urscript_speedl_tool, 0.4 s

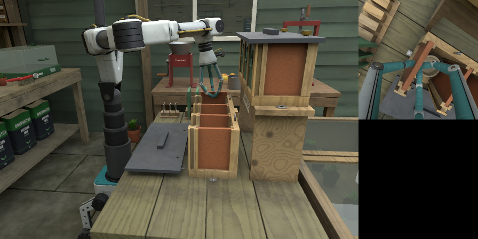R 149 317 1124, 19 98 0, -11 2 -99, 6, tips 0 -14 199, 4 6 197, -4 6 197. Base. Camera 500, -1 36 93, 100 2 0

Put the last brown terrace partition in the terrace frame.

speedl(in_tool([-0.004, 0.000, 0.023, 0.00, 0.00, 0.00]), a=5)
rq_move(244)
set_thumb([0.000, -0.054, 0.018])
set_index([0.046, 0.040, 0.025])
set_middle([-0.048, 0.037, 0.023])
set_base([0.000, 0.000, 0.000])
